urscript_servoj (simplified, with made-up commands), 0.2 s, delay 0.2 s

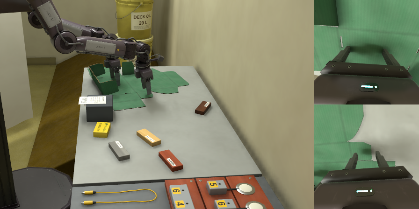R joints 20 2 2 60 -15 -69 19, 580 -224 43, 19 5 -98, -12 -99 -8, 55. L joints 21 -7 -28 53 -5 -70 26, 517 14 16, 9 -1 -100, -13 -99 0, 100. Torso joints 903. Base. Camera -217 -1753 776, 44 79 -43, 88 -48 3
right: servoj([0.3477, 0.0408, 0.0287, 1.0531, -0.2536, -1.2055, 0.3375])
right: rq_move(128)
left: servoj([0.3716, -0.1255, -0.4815, 0.9291, -0.0880, -1.2246, 0.4525])
left: rq_move(24)
set_torso([0.903])
set_base([0.000, 0.000, 0.0000])

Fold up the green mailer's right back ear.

right: servoj([0.3660, 0.0415, 0.0119, 0.9940, -0.2376, -1.1653, 0.3350])
left: servoj([0.3772, -0.1303, -0.4875, 0.8798, -0.0824, -1.1903, 0.4546])
left: rq_move(23)
set_torso([0.902])
set_base([0.000, 0.000, -0.0001])
